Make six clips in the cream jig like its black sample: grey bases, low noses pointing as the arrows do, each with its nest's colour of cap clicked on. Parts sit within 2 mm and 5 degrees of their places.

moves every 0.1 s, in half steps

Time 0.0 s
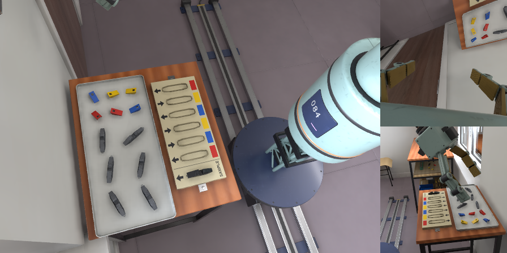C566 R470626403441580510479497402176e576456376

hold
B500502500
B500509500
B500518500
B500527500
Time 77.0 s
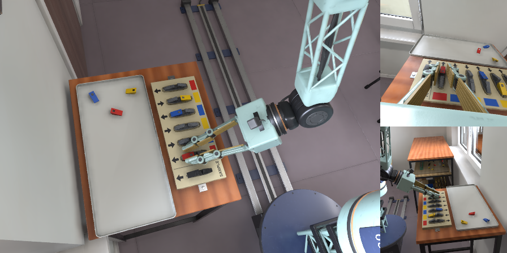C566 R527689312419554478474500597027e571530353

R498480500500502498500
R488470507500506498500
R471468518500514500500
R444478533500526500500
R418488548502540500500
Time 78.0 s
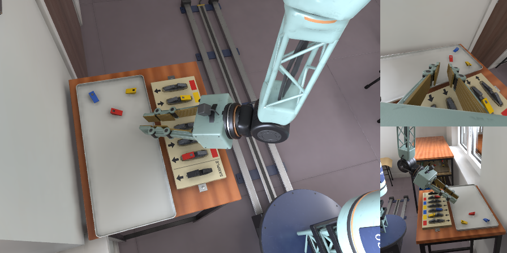C566 R493682332419555522527502596028e553519318

R393498562504556500500
R397498559504554500500
R401498555504552498500
R406502551504550498500
R410504549504548500500
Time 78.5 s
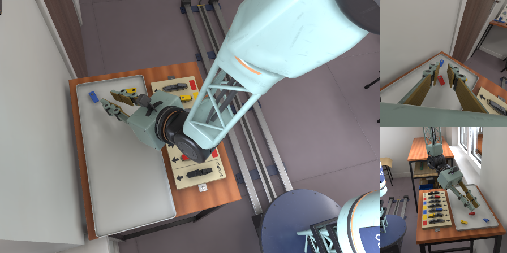C566 R466682349436554555566501575028e543521295

R422510542504540500500
R440516531504530500500
R461514520502520500500
R480514509502510500500
R494508502
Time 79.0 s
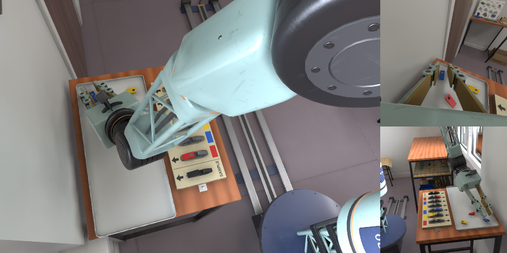C566 R452686356452554569582500557028e535531287

hold
hold
hold
hold
R500508500
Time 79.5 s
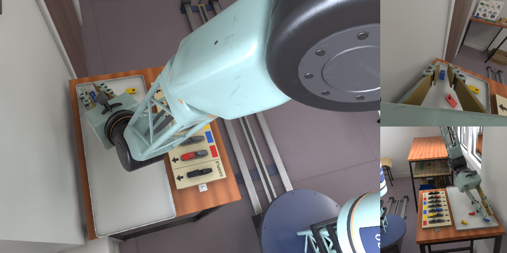C566 R451686356452554569582500557028e535531287

R500516500
R500524500
R500524500500500502500
R500520500
R500512500
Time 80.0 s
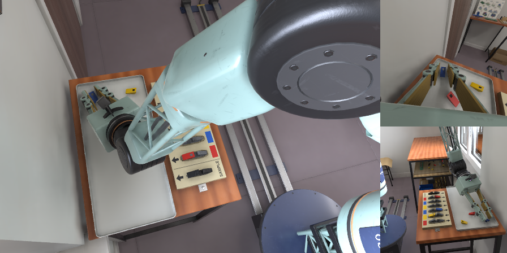C566 R451691356452553569582500557028e533536288

hold
hold
R500500500500500500472
hold
hold
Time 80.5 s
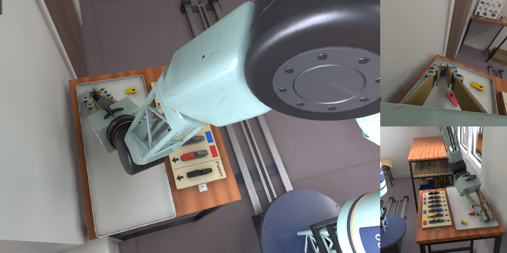C566 R451692356451553569582500557016e533537288

hold
hold
hold
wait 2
R500482500
R502466500
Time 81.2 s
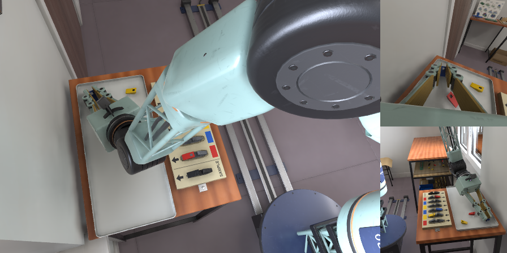C566 R451690356451553570582501557015e533536288

R514456495498496498500
R528458491498488498500
R553468481498478498500
R575484474498468498500
R589496469498462498500
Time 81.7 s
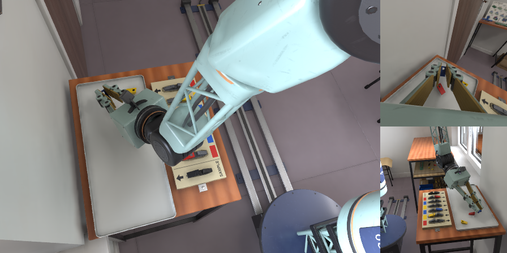C566 R465681351440554559570500571015e541522292

R594500465496460498500
R598502463496458496500
R604502463496454496500
R608504460496450496500
R614502456496448498500
